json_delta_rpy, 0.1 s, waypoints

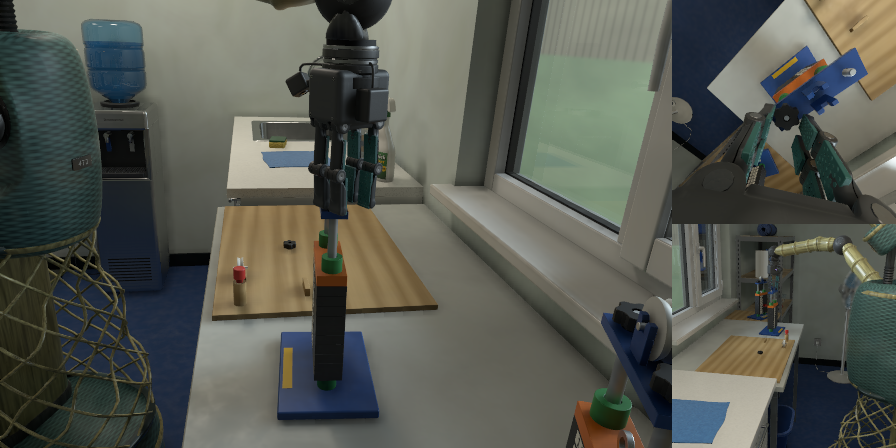R 928 -388 312, 1 0 -100, 56 83 1, 34. Base. Camera 1065 -971 494, -23 91 -35, 97 26 4

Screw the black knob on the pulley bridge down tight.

{"arm": {"position": {"x": -0.6, "y": 0.5, "z": -0.3}, "rotation": {"roll": -0.2, "pitch": -0.1, "yaw": 0.2}, "grip": 0.11}}
